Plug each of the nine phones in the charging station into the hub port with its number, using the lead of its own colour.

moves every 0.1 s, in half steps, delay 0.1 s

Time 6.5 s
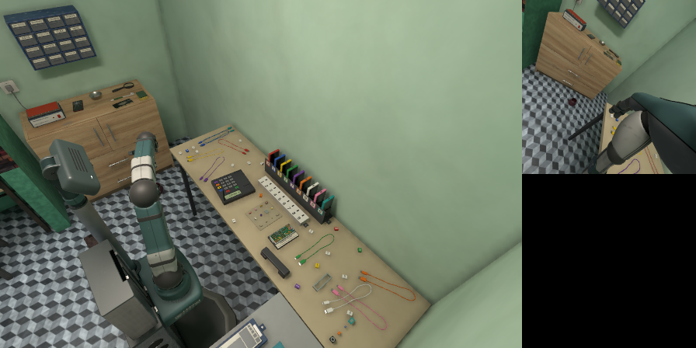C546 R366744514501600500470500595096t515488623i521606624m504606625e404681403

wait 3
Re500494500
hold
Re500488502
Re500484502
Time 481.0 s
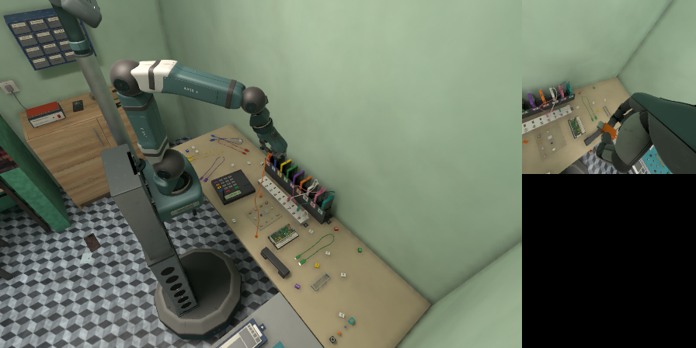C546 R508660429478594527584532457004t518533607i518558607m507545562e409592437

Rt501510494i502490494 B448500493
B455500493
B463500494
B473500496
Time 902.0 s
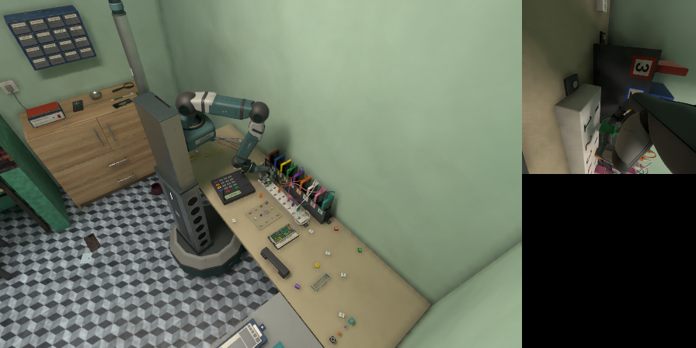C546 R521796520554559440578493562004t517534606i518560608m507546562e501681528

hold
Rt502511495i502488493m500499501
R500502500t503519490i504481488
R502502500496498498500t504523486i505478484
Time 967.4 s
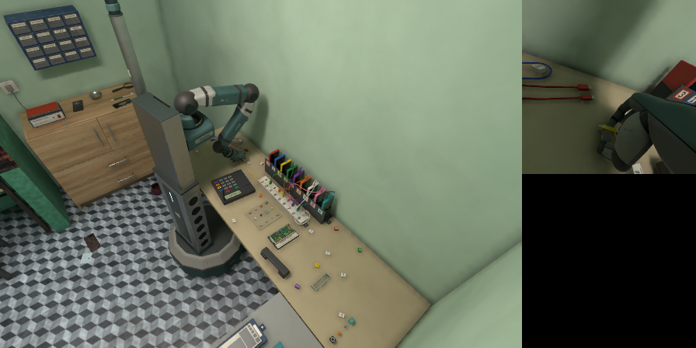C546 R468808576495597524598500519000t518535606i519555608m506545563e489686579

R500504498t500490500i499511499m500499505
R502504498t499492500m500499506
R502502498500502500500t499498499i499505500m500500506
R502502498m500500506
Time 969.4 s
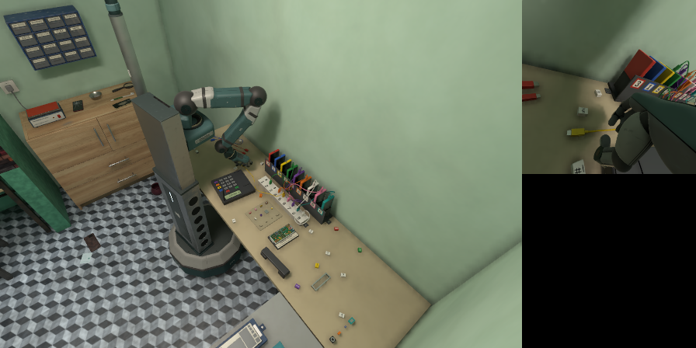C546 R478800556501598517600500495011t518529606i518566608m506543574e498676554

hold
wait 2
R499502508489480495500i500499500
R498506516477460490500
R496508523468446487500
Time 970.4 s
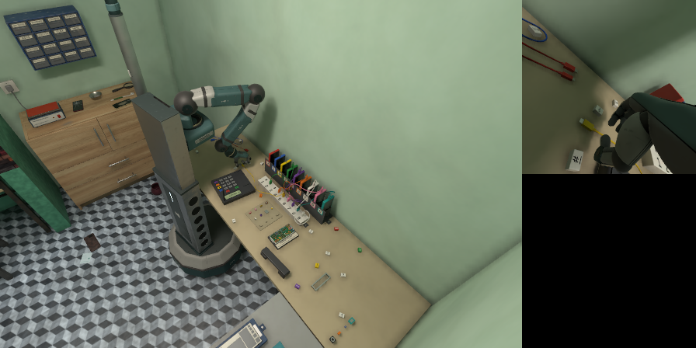C546 R477802561512599490589494546011t518529606i518565608m506543574e495678565

R494510523470446483500
R496516517478462486500
R497522510489480493500
R498526504496492498500
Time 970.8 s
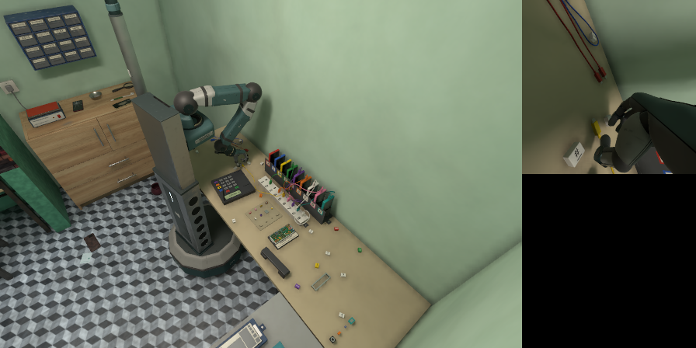C546 R477805565532592476562499579011t518529606i518565608m506543574e492683574

R500524502
R498514500500500500500
hold
R500500500
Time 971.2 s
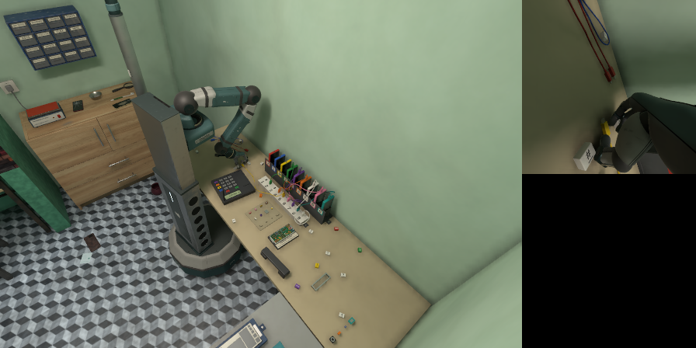C546 R477809565532591476560500580011t518529606i518565608m506543574e491686574

hold
Rt500505500i501495500
hold
Ri500495500
Ri500495500
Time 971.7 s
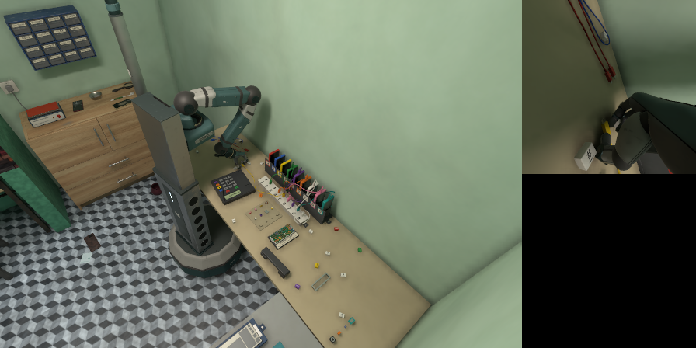C546 R477809565532591476560500580005t518532606i518561608m506543574e491686574

Rt500501500i500495500
Rt500499500i500499499
Rt500500499i500498498
Rt501503497i501496497m500500497
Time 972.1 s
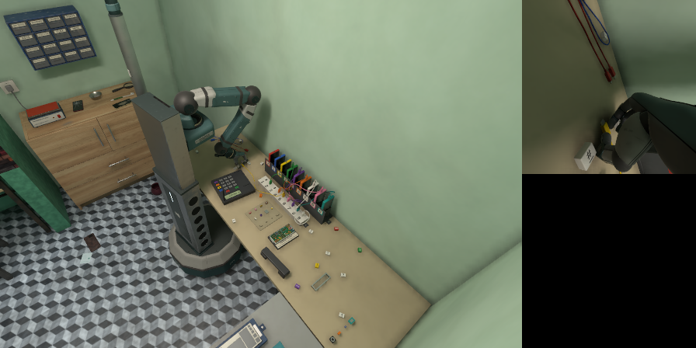C546 R477809565532591476560500580003t518532606i518558608m506543574e491686574

Rt501506497i501494497
Rm500500497
Rt500506498i501494498m500500497
Rm500500497
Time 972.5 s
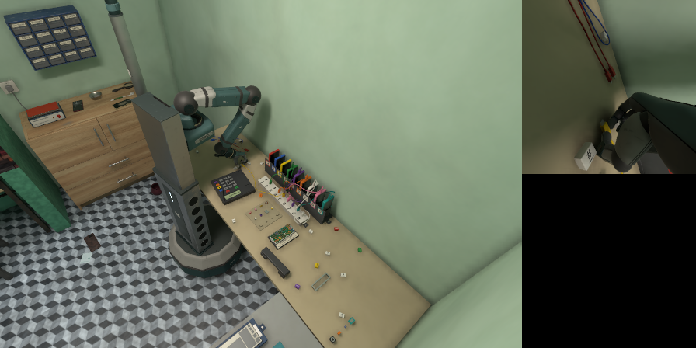C546 R477809565532591476560500580001t518534606i519557607m506543571e491686574

R500498500t500507497i501493498m500500497
R502488500500502500500i501493497m500500497
R506480497502506502500
R519484488505516506500t501508496m500500497
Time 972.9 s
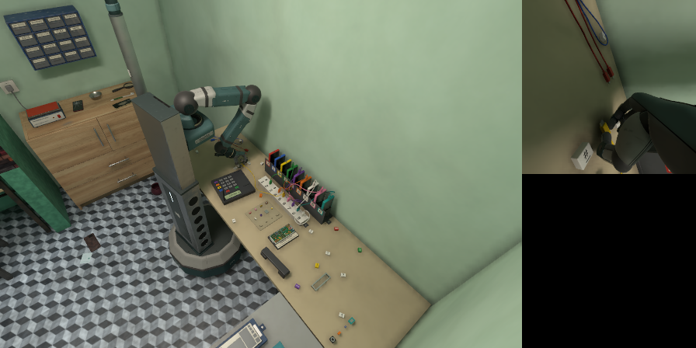C546 R477807565532592476561500579001t518534606i518557608m506543567e491685574

R532494479509528509500
R539498474511534511500
R541500472511534511500m500501498
R537502474509530509500
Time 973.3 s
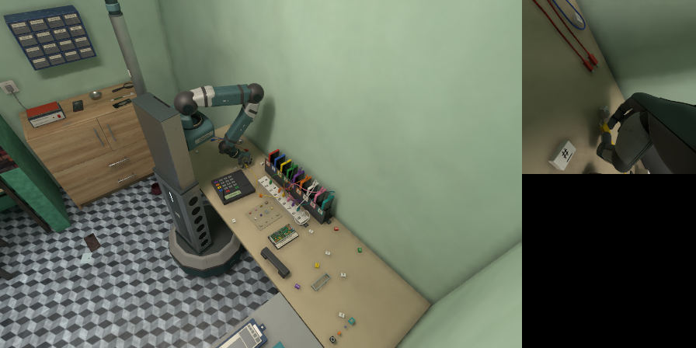C546 R484806561520595477576500565001t518534607i518557608m506543564e495679567

R532504479509526507500
R519512486506516503500
R507518493
R502514498
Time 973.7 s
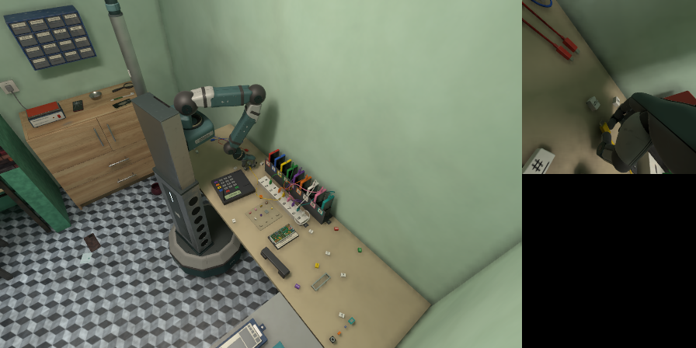C546 R489808557513597480585500552002t518534607i518557608m506544563e497676559

hold
R500502500
hold
Rt501505497i501495497m500501500
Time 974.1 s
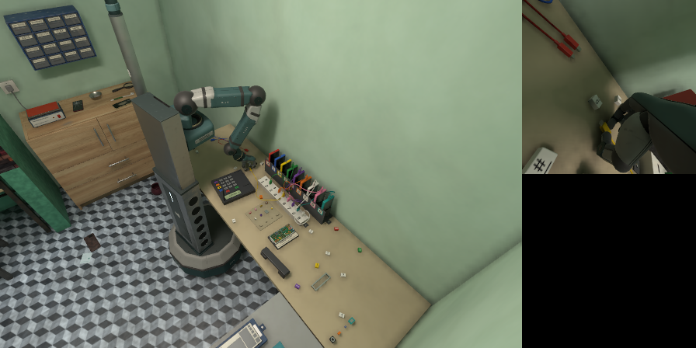C546 R489809557513597479585500552001t518534606i518557608m506544563e497678559

Rt500502499i500498499m500501500
Rt500499500i500501500m500499500
Rt500496501i500503500m500499500
hold
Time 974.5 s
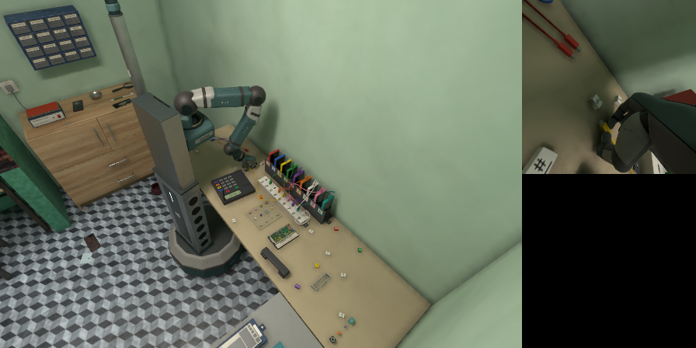C546 R489810557513597479585500552003t518533606i518558608m506544563e497678559

Rt500498500
R500500500502502502500t500501500i499502500m500500504
R502500500509514505500m500499506
R506500497517526506500i500501500m500499508
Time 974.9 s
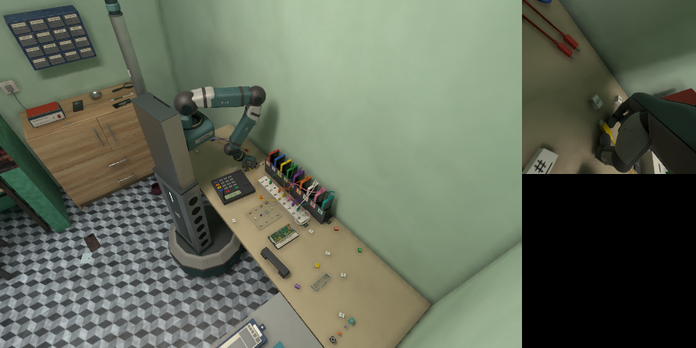C546 R489810557512597480586500550006t518531607i518561608m506544565e497678559

R506500497523534508500m500500506
R506500497525538507500m500500502
R506500497525538507500m500500502
R506502497527538507500m500500502
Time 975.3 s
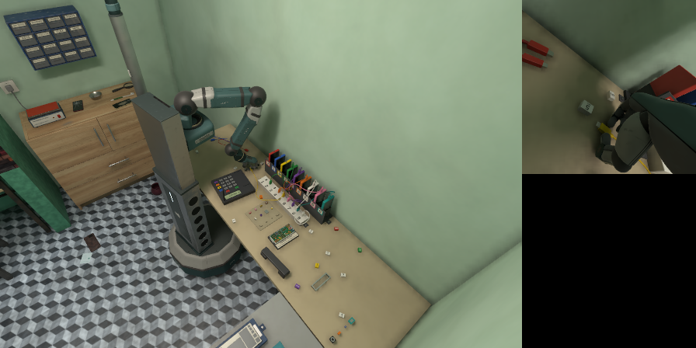C546 R490810557503600496596498526005t518532607i518561608m506543571e498677556

R506502497527538505500
R506500497526538503500m500501502
R506500497526536499500
R506502497528536497500
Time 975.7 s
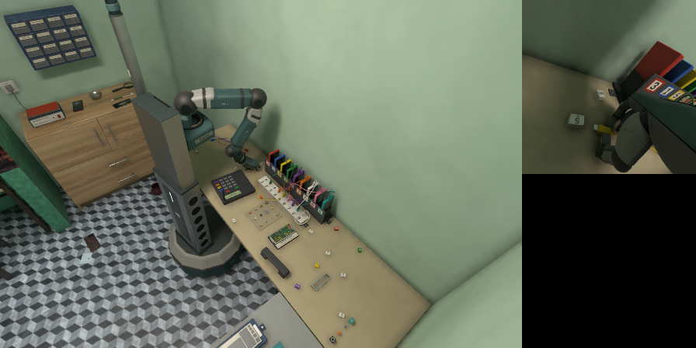C546 R491810558502599515600499497005t518532607i518561608m506543573e498678553

R506502499528536495500
R506500499530534495500
R508502499529532493500t500501500
R506502497529532493500
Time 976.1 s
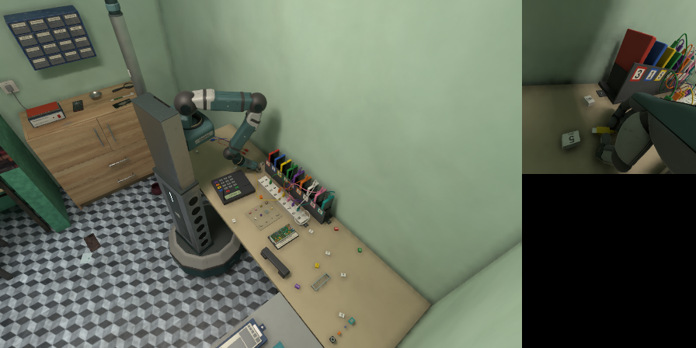C546 R493810558512593535596499471006t518532607i518561608m506544574e498683551

R506502497529530489500
R508502497530526483500
R508502499530524481500
R508502499530522483500
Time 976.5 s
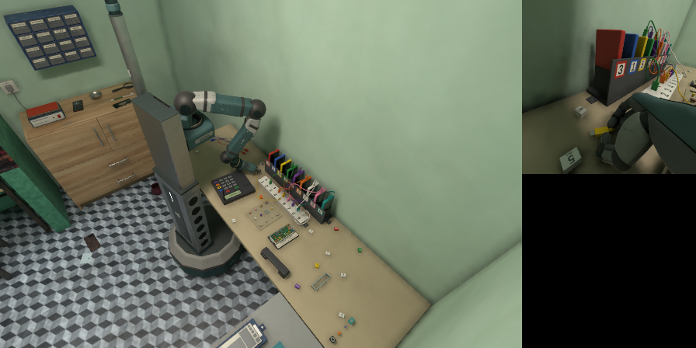C546 R495810559530581550587499450005t518533607i518561608m506544574e497692550

R506502497527518485500
R506502497521514488500
R502502500511508493500
R500502500
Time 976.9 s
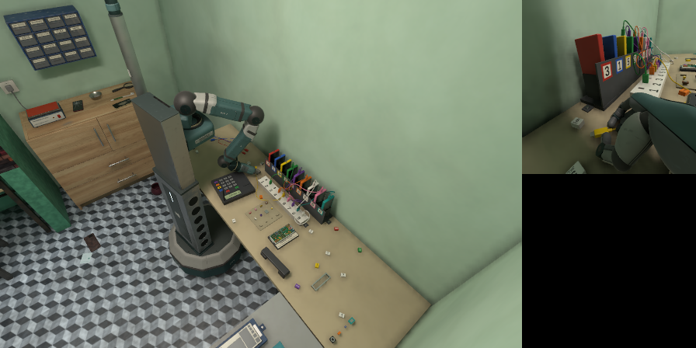C546 R497809559545567559580500440005t518533607i518561608m506544574e496701549

hold
hold
R500502500t499496500i499504500m500500501
R502500500498498502500
R503500506489492509500t500497500
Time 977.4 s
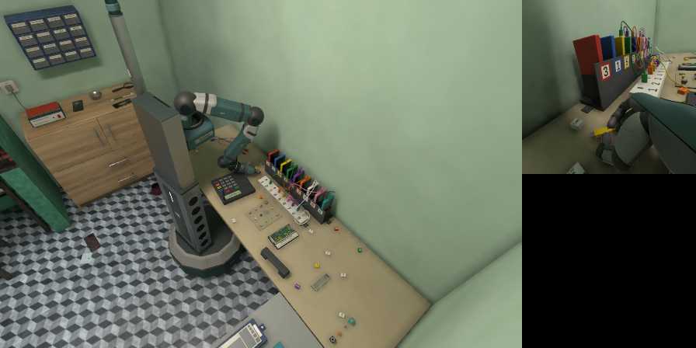C546 R497809558545567559580500439005t518532607i518562608m506543574e495702549

R505500512477482514500m499500501
R506500515472476517500
R506502515476478517500
R503502510485486512500
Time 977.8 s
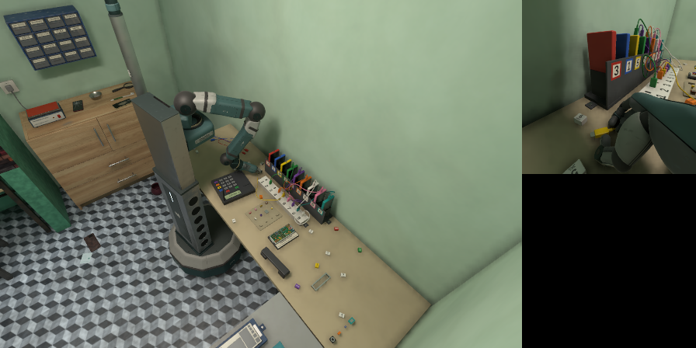C546 R498810560533578553586499449009t518530606i517565608m506543575e497694551

Rt499499500m501500500
hold
hold
Rt500499500
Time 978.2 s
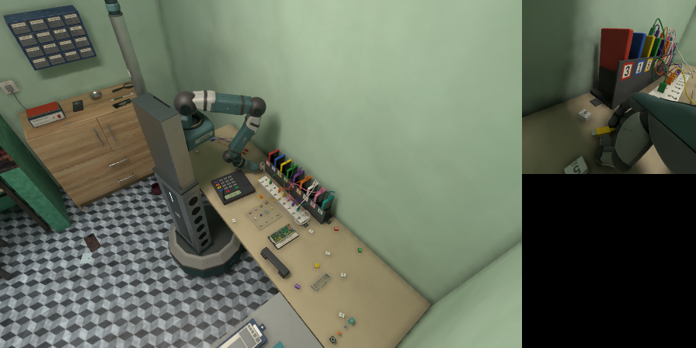C546 R498810561525583549589500454010t518529606i518565607m506543575e498689552

Rt500503499i500497499m500500499
Rt501512495i502489495m500500497
R498502502508504495500t502520491i504482490
R500502502519512488500t502518491i503484491m500500497
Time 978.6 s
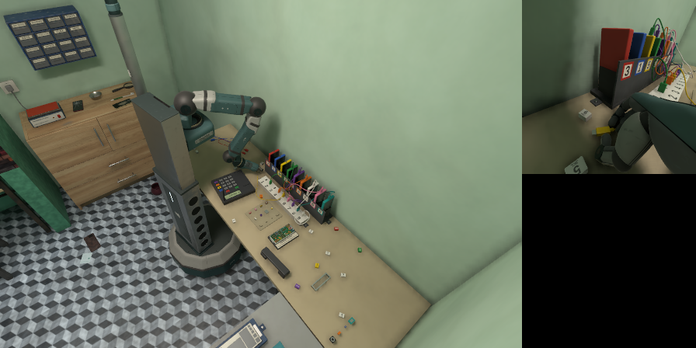C546 R498810561525583549589500454005t518533605i518561606m507543573e498690552

R500502502526518483500t502512495i502489495m500500497
R500504502530518483500t501507497i501492497m500500497
R500504502525514487500t500503499i500494498m500500497
Rt500498502i500500501m500500497
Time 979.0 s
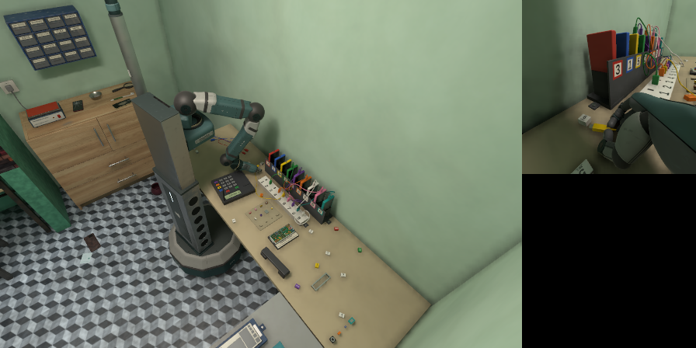C546 R498810562540570559583500444000t519541602i519555604m507543569e496699552

Ri500500501m500500497
R498504502502500500500t500499502i500500501m500500497
Rt499493503i499506503m500500503
Ri499506502m500500504
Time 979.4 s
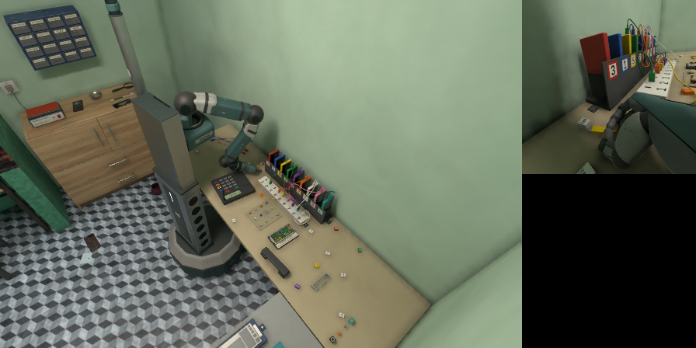C546 R499810562544566561581500442000t518539604i519555606m506544567e495701552

Rt499493502m500500505
R500504500m500500506
Rm500501507
Rm500501507
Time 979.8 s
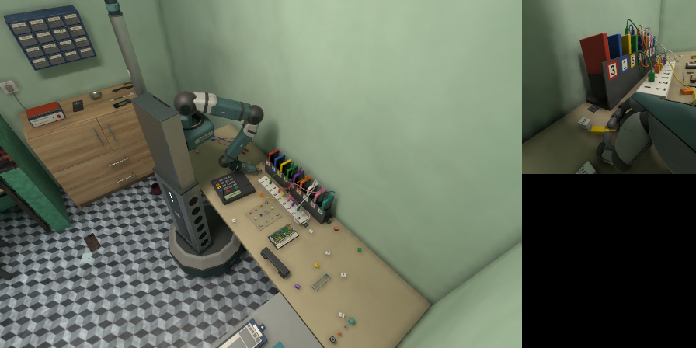C546 R498810562544566561581500442003t518533606i518561608m506543571e495701552

Rm500502507
Rm500503506
hold
hold
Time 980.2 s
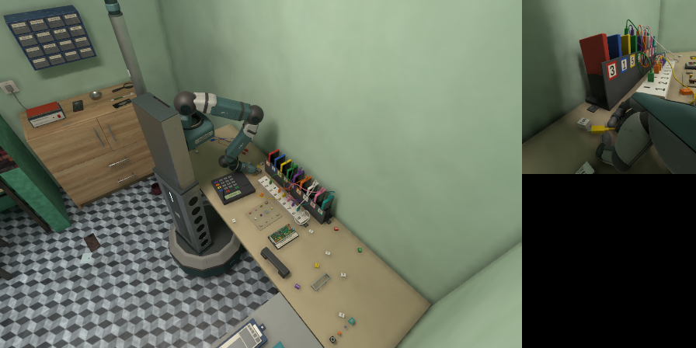C546 R498810562544566561581500442005t518532607i518561608m506543577e495701552

R500500504t499496500i499503500
R503496506m500501502
R505496512500496500500t500498500m500501501
R508498517500496500500m500500498
